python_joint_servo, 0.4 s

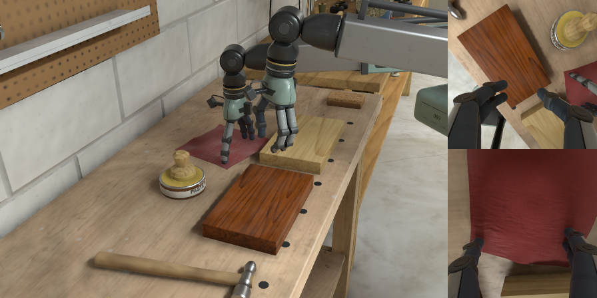R joints 29 87 182 0 -87 108, 579 -457 16, 1 0 -100, -73 -68 -1, 126, tips 0 -74 146, 12 75 146, -12 75 146. L joints -36 99 219 -1 -92 136, 590 -214 154, 11 -7 -99, 17 -98 9, 48, tips 0 33 146, 12 -32 147, -12 -32 147. Torso joints 664. Camera 969 612 615, -28 -84 -47, -94 34 -5
right.servo_j([0.498, 1.516, 0.182, 0.005, -1.513, 1.889])
right.gripper.move(0.126)
right.move_thumb(0.000, -0.074, 0.146)
right.move_index(0.012, 0.075, 0.146)
right.move_middle(-0.012, 0.075, 0.146)
left.servo_j([-0.622, 1.732, 0.219, -0.012, -1.600, 2.367])
left.gripper.move(0.048)
left.move_thumb(0.000, 0.033, 0.146)
left.move_index(0.012, -0.032, 0.147)
left.move_middle(-0.012, -0.032, 0.147)
torso.move(0.664)

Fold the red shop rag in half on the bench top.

right.servo_j([0.503, 1.514, 0.182, 0.000, -1.516, 1.874])
right.move_thumb(0.000, -0.069, 0.149)
right.move_index(0.012, 0.074, 0.146)
right.move_middle(-0.012, 0.074, 0.147)
